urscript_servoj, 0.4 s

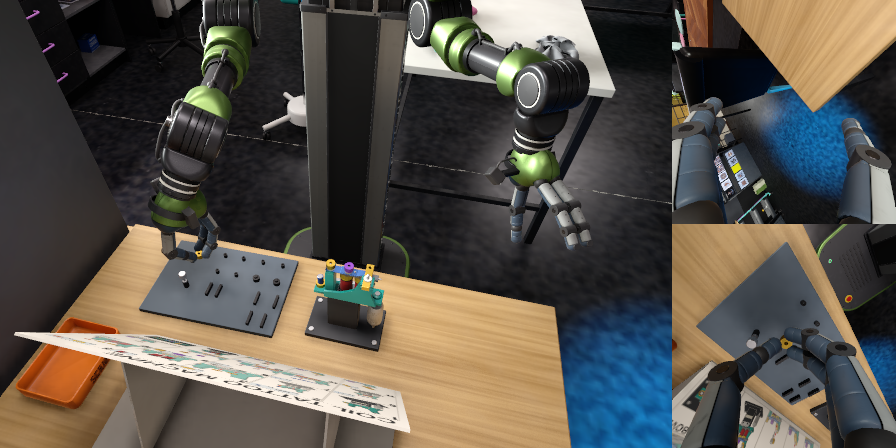R joints -11 -2 92 -28 -64 -130, 493 -183 921, -4 2 -100, -84 54 5, 3, tips 0 -11 145, 12 9 147, -12 10 146. L joints 29 -16 118 0 -97 0, 413 403 1009, 61 33 -72, -63 -34 -70, 126, tips 0 75 145, 12 -74 147, -12 -74 147. Torso joints 816. Base. Camera 952 165 1533, -68 -13 -72, -20 98 1
servoj([-0.1931, -0.0321, 1.6134, -0.4834, -1.1254, -2.2727]) # right
rq_move(248) # right
set_thumb([0.000, -0.011, 0.145]) # right
set_index([0.012, 0.009, 0.147]) # right
set_middle([-0.012, 0.010, 0.146]) # right
servoj([0.5025, -0.2856, 2.0568, -0.0019, -1.6993, -0.0038]) # left
rq_move(0) # left
set_thumb([0.000, 0.075, 0.145]) # left
set_index([0.012, -0.074, 0.147]) # left
set_middle([-0.012, -0.074, 0.147]) # left
set_torso([0.816])
set_base([0.000, 0.000, 0.0000])

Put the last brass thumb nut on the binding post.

servoj([-0.3895, 0.0769, 1.6621, -0.4059, -1.2326, -2.4399]) # right
rq_move(255) # right
set_thumb([0.000, -0.007, 0.144]) # right
set_index([0.012, 0.005, 0.146]) # right
set_middle([-0.012, 0.008, 0.145]) # right
set_base([0.000, 0.000, -0.0001])
